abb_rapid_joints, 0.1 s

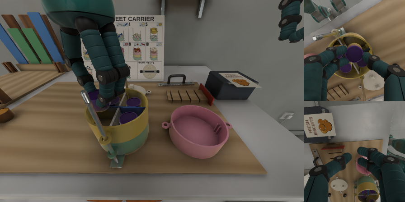R joints 95 78 -73 115 104 -89 -121, 403 -249 224, 1 0 -100, -100 2 -1, 10, tips 0 -14 146, 12 14 147, -12 13 147. L joints 96 50 -79 119 -81 86 146, 339 88 142, -8 6 -99, 53 85 0, 24, tips 0 22 145, 12 -21 146, -12 -17 146. Torso joints 482. Base. Head 0 37. Camera 195 0 232, 80 0 -60, 0 -100 0
T_ROB_R: MoveAbsJ [95.4,78.5,-73.1,115.4,104.1,-89.3,-120.5], vmax, fine, tool0;
T_ROB_R: g_MoveTo 10.3;
T_ROB_R: Set_thumb [0.0,-14.0,145.7];
T_ROB_R: Set_index [11.5,13.6,146.7];
T_ROB_R: Set_middle [-11.5,13.1,146.9];
T_ROB_L: MoveAbsJ [96.1,50.1,-79.3,118.9,-81.4,85.5,146.0], vmax, fine, tool0;
T_ROB_L: g_MoveTo 24.4;
T_ROB_L: Set_thumb [0.0,22.4,145.0];
T_ROB_L: Set_index [11.5,-21.5,146.3];
T_ROB_L: Set_middle [-11.5,-16.8,145.9];
Set_torso [482.4];
Set_base [0.0,0.0,0.0];
Set_head [-0.1,37.2];

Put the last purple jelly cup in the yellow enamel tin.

T_ROB_R: g_MoveTo 10.1;
T_ROB_R: Set_thumb [0.0,-14.1,145.7];
T_ROB_R: Set_index [11.5,12.9,146.8];
T_ROB_R: Set_middle [-11.5,12.5,146.9];
T_ROB_L: MoveAbsJ [95.8,50.1,-79.5,119.4,-81.8,85.3,146.4], vmax, fine, tool0;
T_ROB_L: g_MoveTo 9.8;
T_ROB_L: Set_thumb [0.0,7.8,140.0];
T_ROB_L: Set_index [11.5,-8.5,142.3];
T_ROB_L: Set_middle [-11.5,-6.0,142.0];
Set_base [-0.1,0.0,0.0];
